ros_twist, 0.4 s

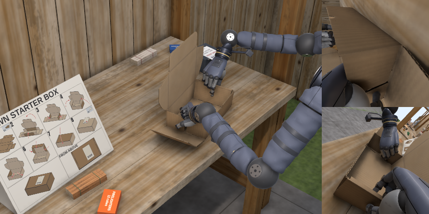R 578 -13 54, 1 11 -99, -9 99 11, 11, tips 15 27 124, 15 67 126, 7 41 69, -10 40 67, -22 39 59. L 588 228 26, 74 23 -63, -15 97 18, 0, tips 18 -35 107, 20 -49 108, 6 -46 63, -10 -43 56, -22 -42 51. Base. Camera -267 1485 1180, 49 -65 -58, -80 -60 1

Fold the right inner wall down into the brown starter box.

right_twist: {linear: {x: 0.001, y: -0.004, z: 0.037}, angular: {x: 0.07, y: 0.00, z: 0.02}}
right_gripper: {position: 0.015}
right_thumb: {thumb_x: 0.000, thumb_y: -0.005, thumb_z: -0.001}
right_index: {index_x: 0.000, index_y: 0.000, index_z: 0.000}
right_middle: {middle_x: -0.001, middle_y: 0.006, middle_z: 0.004}
right_ring: {ring_x: 0.000, ring_y: 0.000, ring_z: 0.000}
right_little: {little_x: 0.000, little_y: 0.000, little_z: 0.000}
left_twist: {linear: {x: -0.001, y: 0.001, z: -0.001}, angular: {x: 0.02, y: -0.10, z: 0.00}}
left_gripper: {position: 0.000}
left_thumb: {thumb_x: 0.000, thumb_y: 0.000, thumb_z: 0.000}
left_index: {index_x: 0.000, index_y: 0.000, index_z: 0.000}
left_middle: {middle_x: 0.000, middle_y: 0.000, middle_z: 0.000}
left_ring: {ring_x: 0.000, ring_y: 0.000, ring_z: 0.000}
left_little: {little_x: 0.000, little_y: 0.000, little_z: 0.000}
cmd_vel: {linear: {x: 0.000, y: 0.000}, angular: {z: 0.000}}
